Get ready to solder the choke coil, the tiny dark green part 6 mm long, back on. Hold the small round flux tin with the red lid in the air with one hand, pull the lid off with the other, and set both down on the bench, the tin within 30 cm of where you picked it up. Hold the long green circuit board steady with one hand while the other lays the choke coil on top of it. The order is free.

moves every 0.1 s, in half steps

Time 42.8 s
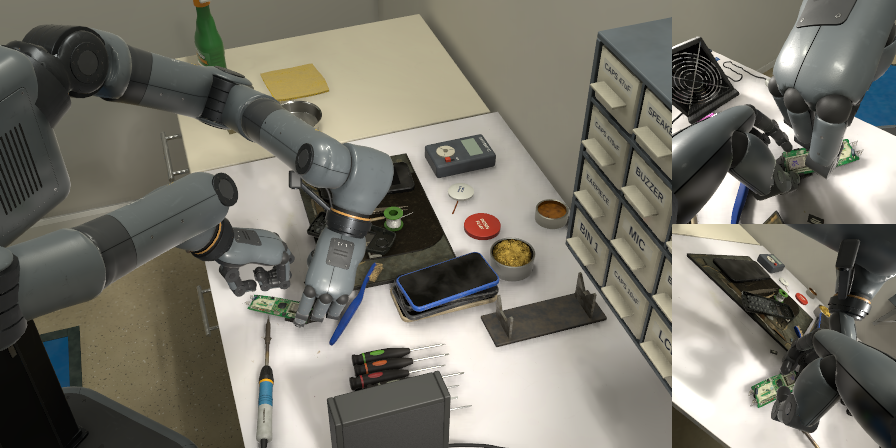C541 R457723476500600500593500536006t518530607i525562609m506544575r487540566e402638393 L473730471467594509511495599016t516477623i525433625m506456568r487459561e437693560

R490486503 L497502504t500499500i500501500
R490482503 Lt500501500i500499500
R490484503 Lt500502500i500499500
R490484503 L498496501t500502500i500498500
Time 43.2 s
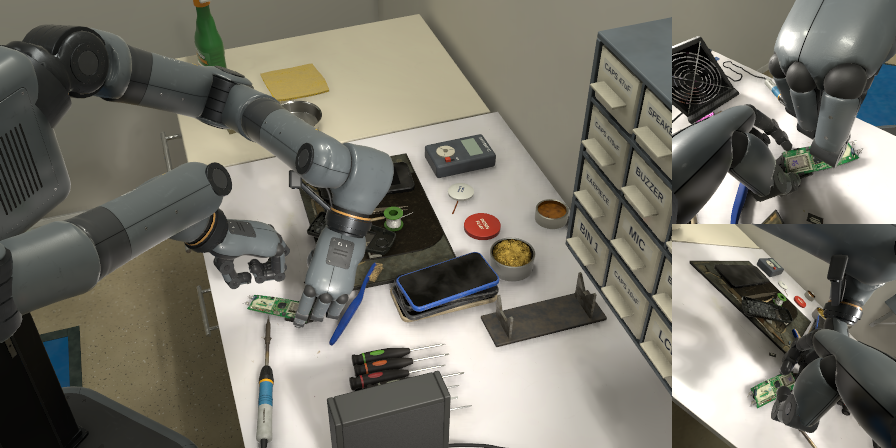C541 R456719477500600500593500536006t518530607i525562609m506544575r487540566e401635392 L473730471467594509511495599019t516479623i526431625m506456568r487459561e437693560

R490482503 L498488501t500503500i500498500
R490482503 L502472499t501508500i501491500m500500503r500501502
R489482504 L506456499t501505500m500500505r500501504
R490482503 L522434495m500500505r500501504
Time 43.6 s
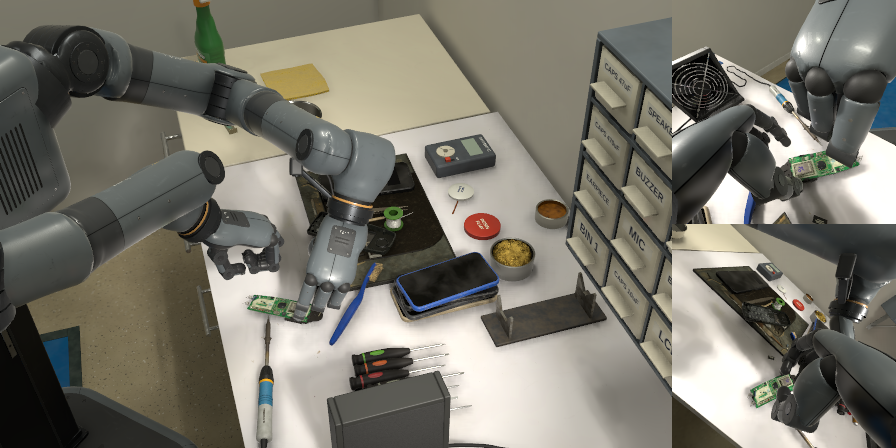C541 R454715477500600500593500536006t518530607i525562609m506544575r487540566e400633392 L474723470467594509511495599029t517485623i526423625m506457572r487460564e438692560

R490482503 L536422491i500499500r500500503
R490484503 L536430491m500500502r500500502
R490486503 L524452494
R492490502 L511476499
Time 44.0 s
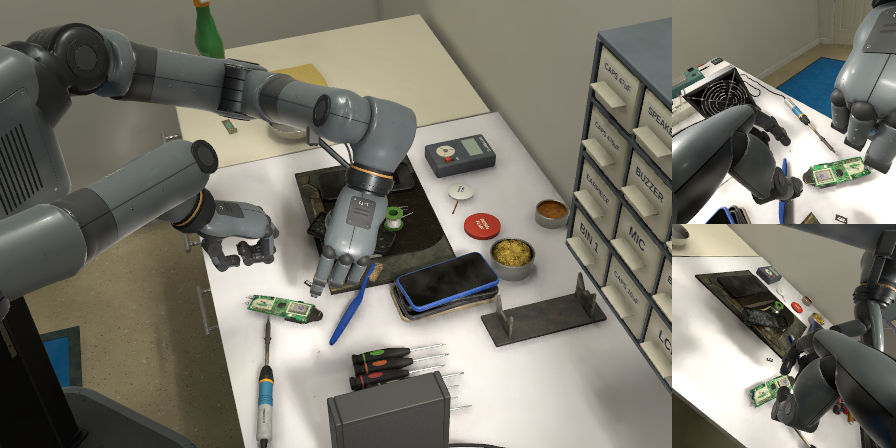C541 R453711477500600500593500536006t518530607i525562609m506544575r487540566e400630391 L481710468467594509511495599029t517485623i526423625m506457574r487460566e445687555

hold
hold
hold
hold
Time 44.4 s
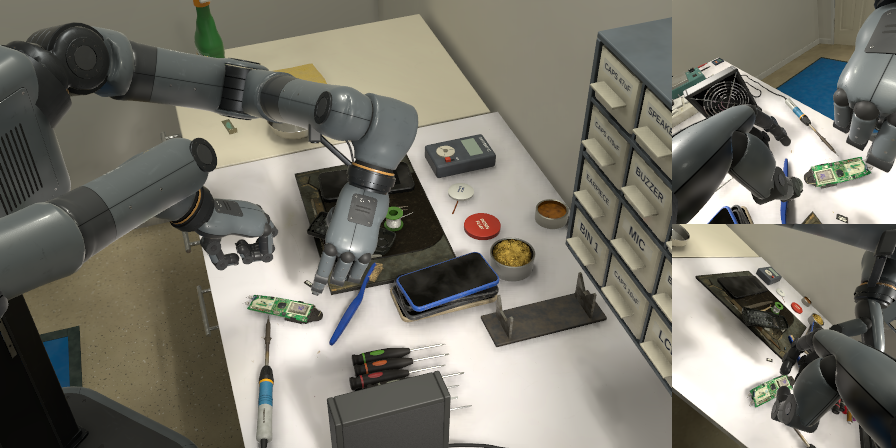C541 R453711477500600500593500536006t518530607i525562609m506544575r487540566e399630391 L481710469467594509511495599029t517485623i526423625m506457574r487460566e446686555

hold
hold
hold
hold
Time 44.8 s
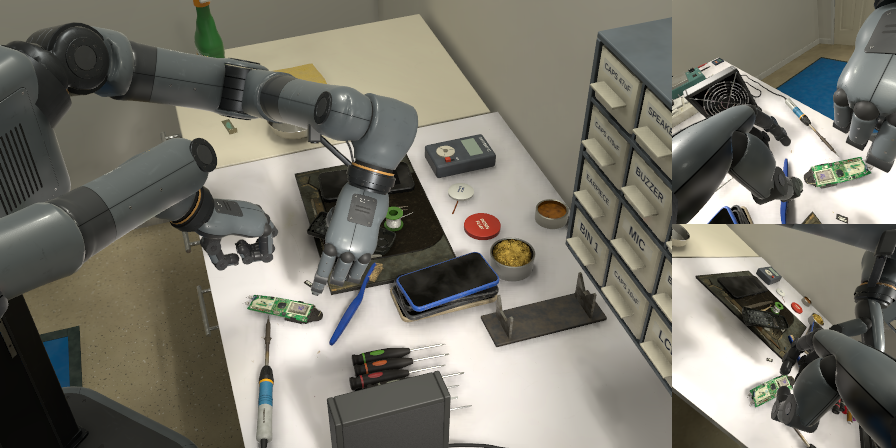C541 R453711477500600500593500536006t518530607i525562609m506544575r487540566e399630391 L481710469467594509511495599029t517485623i526423625m506457574r487460566e446686555

hold
hold
hold
hold
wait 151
done
